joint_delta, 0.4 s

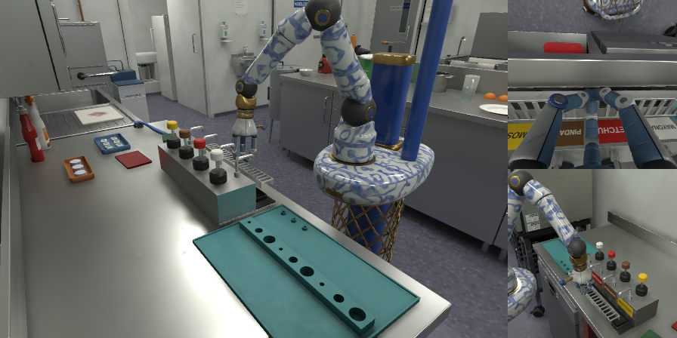R joints 13 26 -44 123 40 43 -137, 329 -277 968, 14 5 -99, 62 77 13, 0, tips 0 -5 145, 5 3 146, -10 5 145. Torso joints 586. Base. Camera 1046 482 1429, -64 -63 -43, -70 72 -1

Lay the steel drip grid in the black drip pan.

R480526495466478523546533t500525482i469482471m531483474 B500500500
